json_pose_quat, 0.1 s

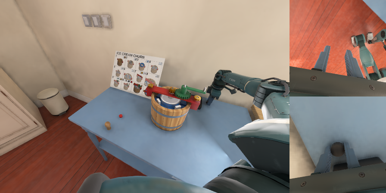R 429 -661 17, 1 1 -100, -66 75 0, 29. L 387 331 273, 0 0 -100, -44 -90 0, 34. Base. Head -23 39. Camera 108 -34 504, 72 -30 -63, -39 -92 0
{"right": {"position": [0.429, -0.661, 0.017], "rotation": [0.008, -0.351, 0.936, 0.001], "gripper": 0.029}, "left": {"position": [0.387, 0.331, 0.273], "rotation": [0.001, -0.974, 0.225, 0.001], "gripper": 0.034}, "base": [0.000, 0.000, 0.000], "head": [-0.401, 0.680]}

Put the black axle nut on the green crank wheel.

{"right": {"position": [0.428, -0.654, 0.040], "rotation": [0.008, -0.380, 0.925, 0.001], "gripper": 0.018}, "head": [-0.400, 0.680]}
